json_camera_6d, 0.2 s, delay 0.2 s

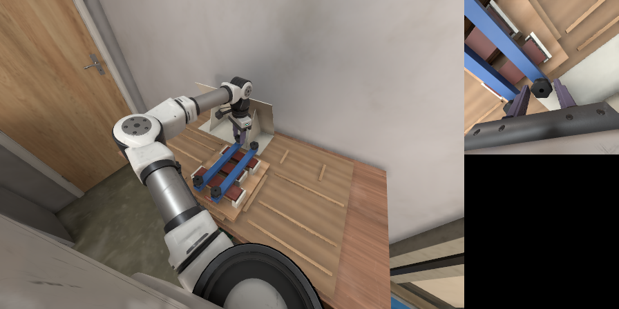R 30 -77 702, 0 69 72, -48 -63 61, 48. Base. Camera 589, 0 -69 -72
{"arm": {"position": [0.030, -0.077, 0.702], "rotation": [-0.875, 0.353, -0.332, -0.484, -0.632, 0.605], "gripper": 0.048}, "base": [0.000, 0.000, 0.000]}

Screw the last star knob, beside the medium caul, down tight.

{"arm": {"position": [0.031, -0.077, 0.703], "rotation": [-0.854, 0.377, -0.358, -0.520, -0.618, 0.589], "gripper": 0.028}, "base": [0.000, 0.000, 0.000]}
